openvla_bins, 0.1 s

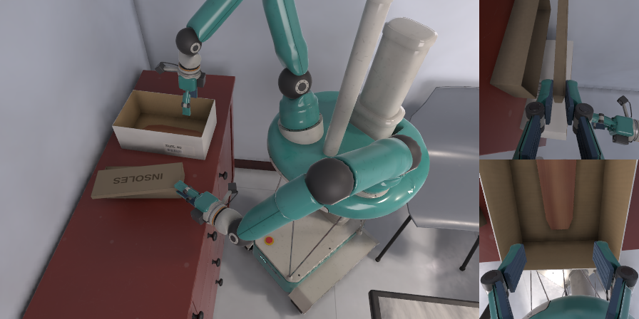R -164 -185 1097, -10 60 79, 17 -77 61, 76. L -169 85 961, -75 -43 50, -8 -70 -71, 13. Camera 910, 0 -63 -78

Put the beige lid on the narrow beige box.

128 128 128 128 128 128 201 123 122 134 127 133 131 27
